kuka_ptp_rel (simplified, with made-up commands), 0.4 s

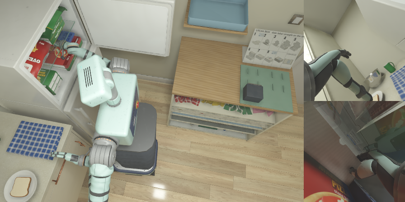R joints 16 31 17 99 15 -34 28, 574 -485 1236, 80 -24 -55, 53 -16 83, 39, tips 16 41 99, 18 96 102, 3 90 106. L joints 1 64 -65 137 73 91 -101, 316 229 1115, 88 1 -47, -47 0 -88, 81, tips 13 26 94, 17 -104 94, 4 -104 95. Torso joints 438. Base. Camera -231 382 2250, 5 -44 -90, -100 -10 -1

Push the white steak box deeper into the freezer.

R: PTP_REL {A1 1.72, A2 0.05, A3 -0.51, A4 -2.48, A5 -0.57, A6 1.01, A7 -0.41}
R: GRIP(50.7)
R: SET_thumb({thumb_x -7.7, thumb_y -22.2, thumb_z 8.2})
